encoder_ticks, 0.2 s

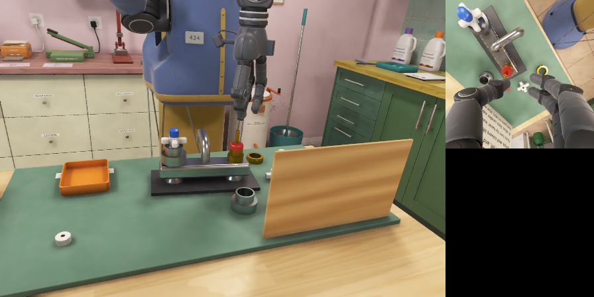R joints 127 22 -117 111 -66 29 34, 682 -24 192, -2 2 -100, -81 59 3, 36, tips 0 -30 176, 15 29 178, -15 29 178. Torso joints 620. Base. Camera 1365 -272 410, -88 26 -41, 25 97 6
3492,2293,722,3311,1300,2373,2432,36,0,-30,176,15,29,178,-15,29,178,620,0,0,2048

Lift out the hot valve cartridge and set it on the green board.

3485,2303,712,3285,1287,2376,2465,36,0,-30,176,15,29,178,-15,29,178,620,0,0,2048
